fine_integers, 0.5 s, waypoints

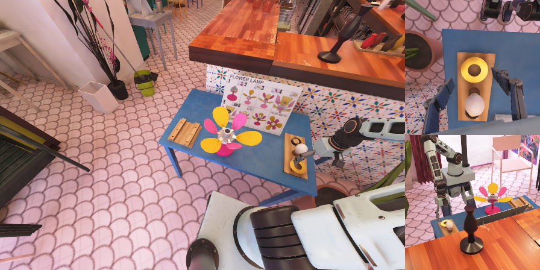R 432 -235 92, 1 0 -100, -32 95 0, 96. Base. Camera -13 161 731, 53 20 -83, 36 -93 0
43174,-23471,9190,-5040,30890,14,9569,0,0,0

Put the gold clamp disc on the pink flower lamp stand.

43222,-22922,3603,-5037,30899,39,9566,9,-3,-1
